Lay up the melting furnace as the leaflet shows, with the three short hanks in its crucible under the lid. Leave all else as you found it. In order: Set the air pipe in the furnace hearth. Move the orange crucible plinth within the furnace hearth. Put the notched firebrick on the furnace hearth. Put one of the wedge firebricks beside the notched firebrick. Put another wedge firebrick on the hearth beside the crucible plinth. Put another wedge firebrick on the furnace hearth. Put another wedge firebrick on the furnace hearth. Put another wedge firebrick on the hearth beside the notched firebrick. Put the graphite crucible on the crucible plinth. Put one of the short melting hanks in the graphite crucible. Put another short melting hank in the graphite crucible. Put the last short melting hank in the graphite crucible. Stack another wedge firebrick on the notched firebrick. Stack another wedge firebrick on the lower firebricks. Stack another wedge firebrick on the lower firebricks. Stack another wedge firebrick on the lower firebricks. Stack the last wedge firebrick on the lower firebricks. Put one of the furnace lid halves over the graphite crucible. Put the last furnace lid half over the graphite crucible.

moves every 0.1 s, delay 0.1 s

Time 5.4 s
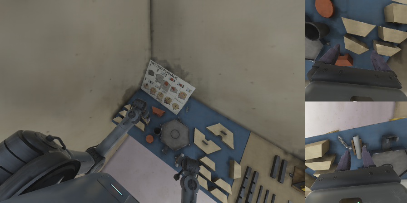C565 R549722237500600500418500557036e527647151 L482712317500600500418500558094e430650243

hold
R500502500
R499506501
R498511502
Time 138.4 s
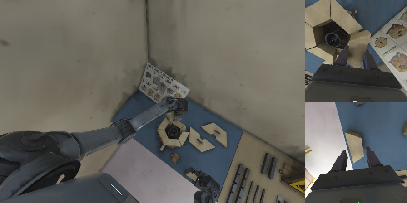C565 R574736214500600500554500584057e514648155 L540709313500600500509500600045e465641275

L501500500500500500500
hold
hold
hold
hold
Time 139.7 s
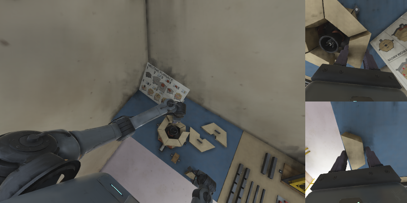C565 R574746214500600500554500584057e517650158 L540721312500600500509500600045e464640278

L500512498
L500508498
L500505499
L500504500
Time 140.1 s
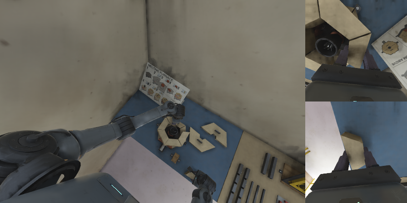C565 R574746214500600500554500584045e517650158 L540725311500600500509500600045e465639279

hold
hold
hold
R500498501 L501501500500500500512
R500494502500499500500
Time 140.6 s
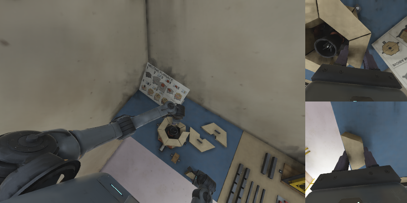C565 R574746214500600500554500584045e517650158 L540726311500600500509500600045e466639279

R499484508500494500500
R498474514500487500500 L500500499
R496462525500478500500 L500497500
R494455534500471500500 L499492500
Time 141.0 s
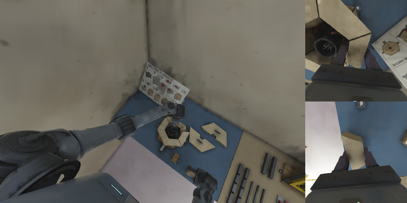C565 R573735220500600500536500593045e518649155 L541725311500600500509500600057e466639279

R494452541500466500500 L498484500
R493452544500464500500 L495479500
R493456545500463501500 L484482500
R492463545500462501500 L472487500
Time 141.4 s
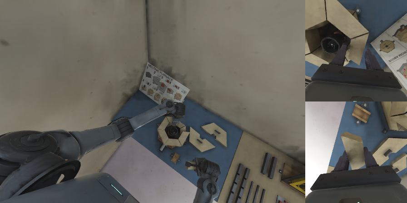C565 R570715239500600500483500599045e524652162 L538717311501600500509500600057e461643275

R491474544500462500500 L458494499
R492484544500463500500 L449499498
R493493544500463501500 L444502497
R492497545501463501500 L442501498
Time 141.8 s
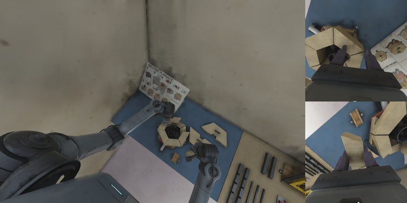C565 R566707259500600500432500573045e529653178 L517716310501600500509500600057e446650265

R492499544501463500500 L443501498
R493499543500463500500 L442501498
R493499543500463500500 L443501498
R492499544501463500500 L446501498
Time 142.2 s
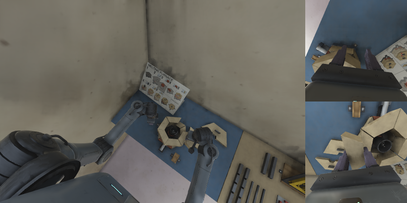C565 R563707278500600500403500524045e537651195 L491716309501600500509500600057e435653251

R493499543501463500500 L455502498
R494499541500465500500e523482542 L465503498
R494500536500470500500 L479502500
R495502528500477500500 L491502500
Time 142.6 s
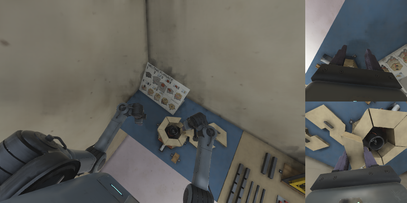C565 R559707296500600500404500471045e546643212 L475717309500600500509500600057e429653243

R497505516501486500500 L497501500
R499505507501494500500
R499503502500498501500
hold
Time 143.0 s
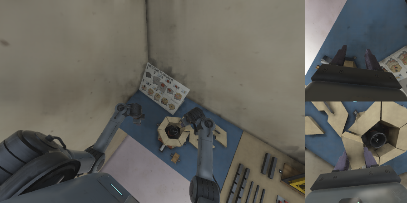C565 R558709300500600500409500458045e550640217 L474717308500600500509500600057e429653243

R500499501500500500500
hold
hold
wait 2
R501504499
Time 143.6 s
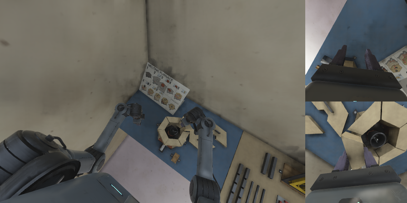C565 R558709300500600500409500458045e550640217 L474717309500600500509500600057e429653243

R501509499
R501513499
R500515500 L500500500
R500518499
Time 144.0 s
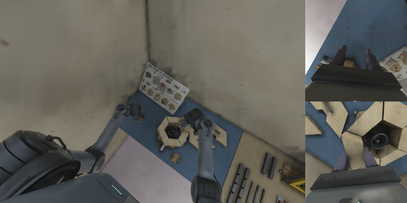C565 R559714300500600500409500458045e552640217 L474717309500600500509500600057e429653243

R499519499
R498517499
R498514500
R498512500
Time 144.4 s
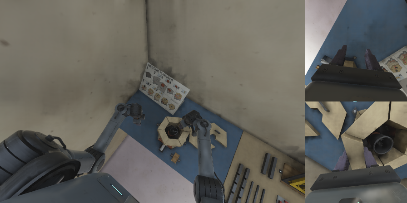C565 R558722300500600500409500458045e553639218 L474717308500600500509500600057e429653243

R499509499
R499506499
R500504500
hold
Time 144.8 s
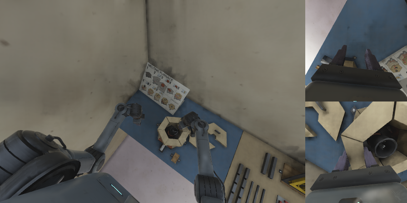C565 R558726299500600500409500458045e553638219 L474717308500600500509500600057e429653243

hold
hold
R500499500
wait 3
R500501500500500500512 L500498500
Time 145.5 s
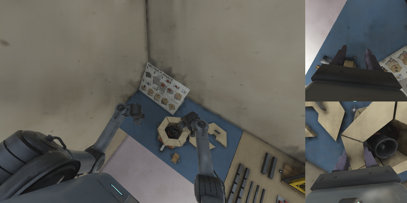C565 R558726300500600500409500458045e553638219 L474717308500600500509500600057e429653243

L500494500
L500489500e515499487
L501486500e519499484
R499498499 L500488499e516499489
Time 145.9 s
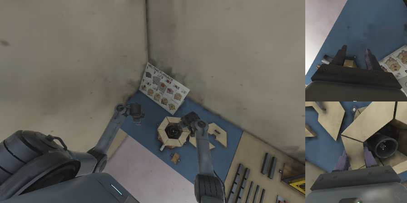C565 R558726300500600500409500458055e553638219 L474713309500600500509500600057e435653238

R500493500 L500493500
R502482500501501500500 L499497501
R506471497501504500500 L500499500
R516461493502512501500
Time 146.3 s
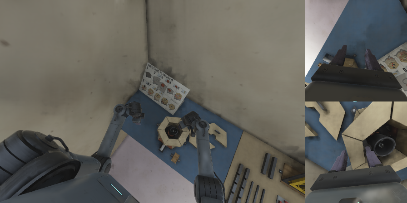C565 R558720299500600501409500459057e552640215 L474711309500600500509500600057e438652237

R528454490504520502473
R541450484505528501500
R549450479505534500500
R553450476506537500500
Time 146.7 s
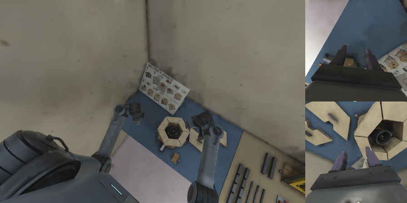C565 R572699294500600508400500493056e544645208 L474711308500600500509500600057e438652237

R553449476506538499500
R553451474504539498500
R552456472503539498500
R551467470503538498500
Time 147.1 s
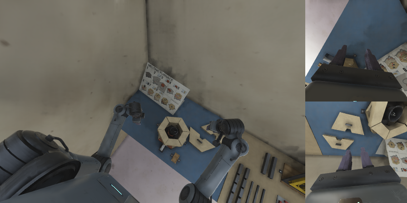C565 R596678283508599514412500548030e542646208 L475711308500600500509500600057e438652237

R550478468502538497500
R548489465501538498500 L500500500
R546496463500537499500
R543499461500537499500
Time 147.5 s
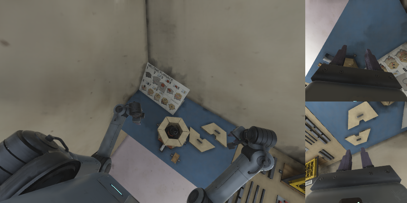C565 R617670268518598510454500589030e553647201 L475711308500600500509500600057e438652237

R541500459500538500500
R539501456500537502500
R538500455500537502500e521495490
R536500454500537503500e520495491
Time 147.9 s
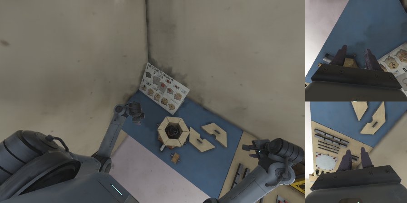C565 R635670250518598499510499600030e563645194 L474711308500600500509500600057e438652237

R534500453501537504500
R532500451502537505500
R531499450503537505500
R531500450504537504500
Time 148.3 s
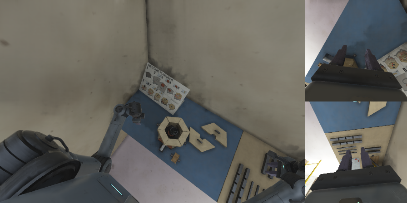C565 R650670228508599493563500578030e572642190 L475710308500600500509500600057e438652237

R529501452505535503500
R524501459505530503500
R519501468504523502500
R512502480502514501500
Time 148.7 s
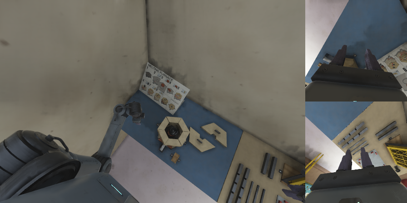C565 R662670209500600499592500538030e579639186 L475711308500600500509500600057e438652237

R505503491500507500500
R502501497
hold
R500500500500500500500
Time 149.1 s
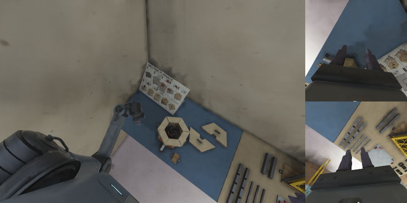C565 R665670205500600500596500529030e580638185 L474710308500600500509500600057e438652237

R500501500
hold
hold
B500500501
B499500508
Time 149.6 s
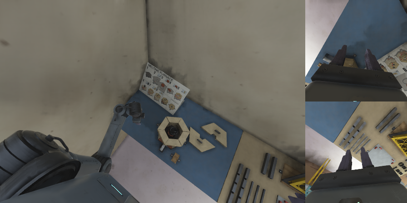C565 R665671205500600500596500528030e580638185 L474710308500600500509500600057e438652237

B498500520
B497501534
B496501547
B496501558
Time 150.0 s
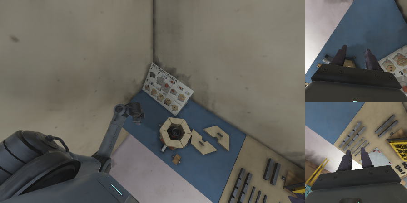C566 R665671208500600500595500532030e581639188 L471711306500600500505500600057e437653232

B495501566
B494501570
B494501571
B494501569
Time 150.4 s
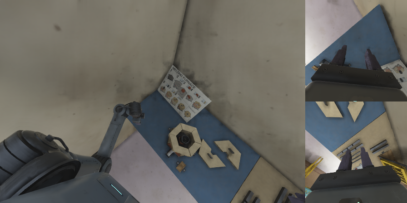C565 R658672212500600500595501533030e574640191 L464712307500600500504500600057e429654233

B495501565
B496501557
B496501547
B497500534
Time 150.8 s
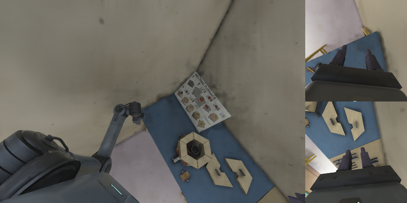C565 R665668212500600500595501531030e580636191 L471708310500600500506500600057e436650236

B498500520
hold
hold
hold
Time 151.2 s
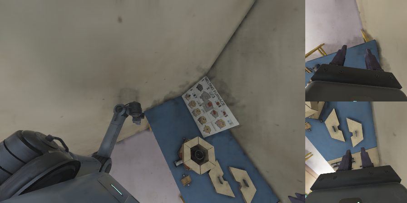C565 R664671209500600500596500529030e579638189 L473710311500600500508500600057e437652239

hold
hold
R500501500 L500501500
R500504500e500504500 L500504500e500504500
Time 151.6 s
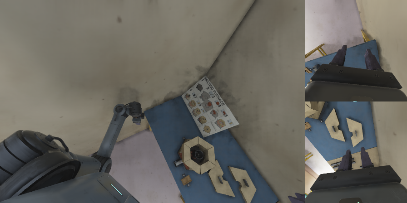C565 R664671209500600500596500529030e579638189 L473710311500600500508500600057e437652239

R500510500e500510500 L500510500e501510499
R500516500e500517500 L500516500e501517499
R500521500e500520500 L500521500e499520501
R500525500e499521500 L500526500e493521504
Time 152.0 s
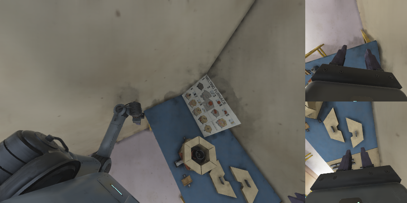C565 R661672205500600500596500528030e576639186 L471712310500600500509500600057e434653238

R500525500e499521500 L500525500e493521503
R499522500e499521500 L499521500e498521500
R500519499e500520500 L500519499e501520499
R501519500e500520500 L500520499e500520500
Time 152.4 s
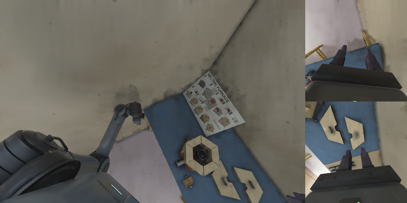C565 R661674204500600500596500528030e575640186 L472714310500600500510500600057e432654240

R500520500e500520500 L500521500e500520500
R500520500e500520499 L500520501e500520500
R500520500e500520499 L500519500e500520500
R500519500e500520500 L500519500e501520500
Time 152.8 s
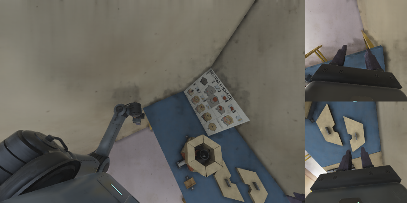C566 R666678199500600500596500528030e580644179 L476717304500600500509500600057e436658233

R500520500e500520500 L500520500e501520500
R500519500e500520500 L500520500e501520500
R500520500e500520500 L500520500e500520500
R500519500e500520500 L500519500e501520499
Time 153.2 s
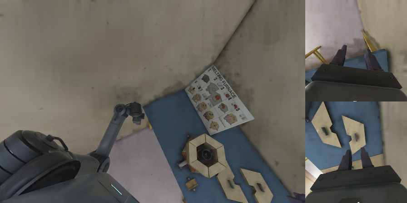C566 R665674202500600500596500529030e579640182 L474714305500600500509500600057e436654235

R500516500e501520500 L500516500e506520497
R500510500e501516500 L500510500e510516495
R500504500e501508501 L501504500e506508497
hold
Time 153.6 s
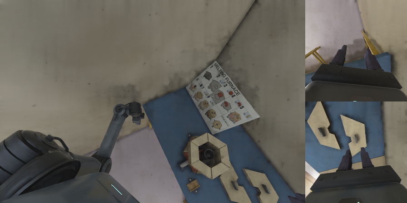C566 R664671202500600500596500528030e579639183 L474711307500600500509500600057e438653235

hold
hold
hold
R501503500
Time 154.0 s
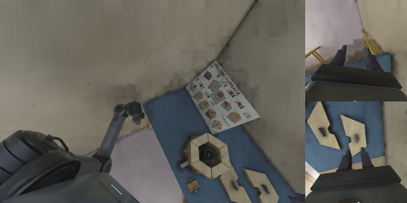C566 R664671203500600500596500528030e579639183 L474711307500600500509500600057e438653235

R501508500
R500517500
R499528501
R500538501
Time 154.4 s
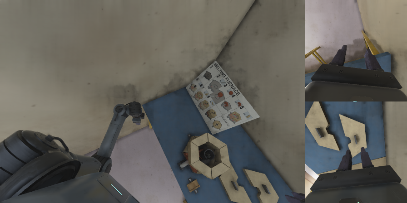C566 R664678203499600500596501528030e578640183 L474711307500600500509500600057e438653235

R501543501
R500539501
R500532501
R500520501
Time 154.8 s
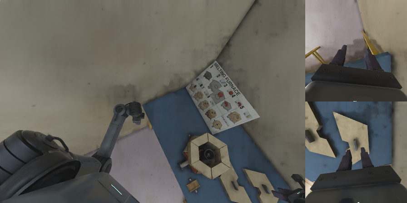C566 R664694203499600500596501528030e577640184 L474711307500600500509500600057e438653235

R500509500
R501503500
hold
hold
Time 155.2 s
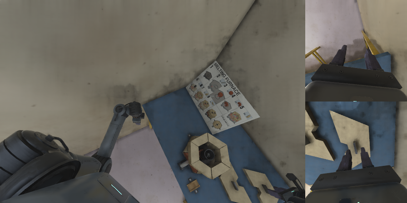C566 R665698203500600500596500528030e576640184 L474711307500600500509500600057e438653235

R500500500
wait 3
R498509499500499500500
R497518499
R498523499500499500500
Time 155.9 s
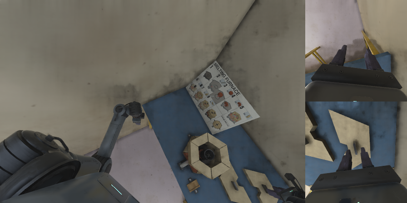C566 R664702203500600500596500529030e576641184 L474711307500600500509500600057e438653235

R500522500
R501516500
R500510500
hold
